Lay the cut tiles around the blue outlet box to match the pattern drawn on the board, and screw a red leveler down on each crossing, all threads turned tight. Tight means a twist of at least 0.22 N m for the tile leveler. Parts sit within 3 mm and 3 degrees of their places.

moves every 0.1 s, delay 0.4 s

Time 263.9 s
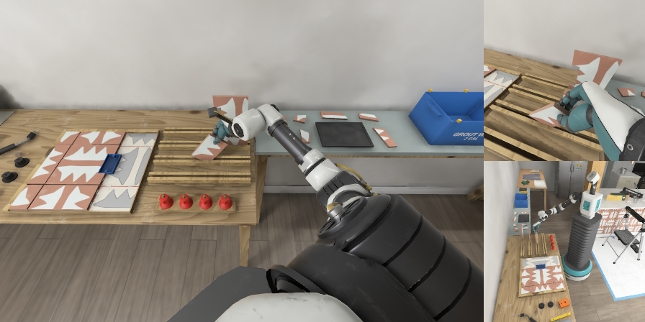C550 R475642395449586499499501600005t515536624i525556626m506556625r490543556l478542551e559609315 E460550

R491476499500500500500
R499472498499501501500t504517494
R505473498497502502500
R516480497492505504500
R527489497486509506500
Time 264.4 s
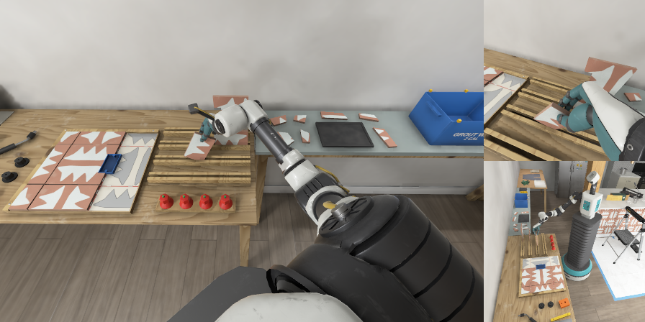C550 R464638395450587500499500600005t515536624i525556626m506556625r490543556l478542551e547613316 E460550

R539497497480514509500
R547501496477519510500
R551500497476522511500
R551498497475523511500
R551496499476524510500
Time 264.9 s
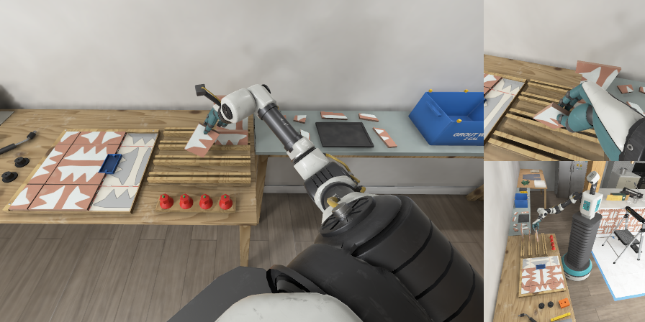C550 R471630394444583493508515599005t515536624i525556626m506557625r490543556l478542551e552607320 E460550

R550494500477525509500
R548493502478527509500
R547492503478528509500
R545491504480528509500
R543489506481528508500
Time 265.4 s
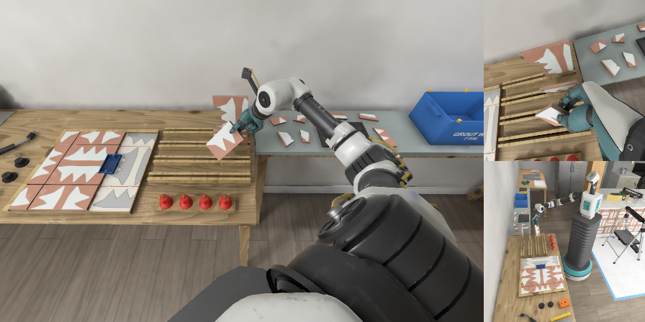C550 R495629394427567487537556574005t515536624i525556625m506556625r490543556l478542551e572594321 E460550

R540488508482528508500
R535488508483527507500
R527489507487523506500
R519490505491517504500
R510493502495509502500
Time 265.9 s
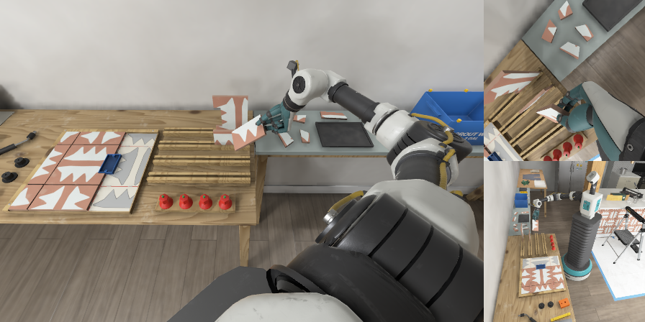C550 R518625398416553505553581526005t515536625i525555625m506556625r490543556l478542551e586576320 E460550

R503496500498503501500
hold
hold
hold
hold
